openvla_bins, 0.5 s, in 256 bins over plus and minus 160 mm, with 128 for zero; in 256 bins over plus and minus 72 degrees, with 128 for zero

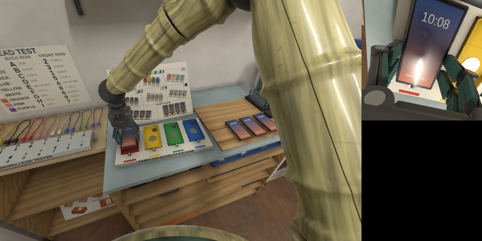R -237 73 655, 1 76 65, 97 -16 18, 70. Base. Camera 1391, 0 -76 -65

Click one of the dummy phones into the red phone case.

128 136 130 128 127 128 142 128 128 128
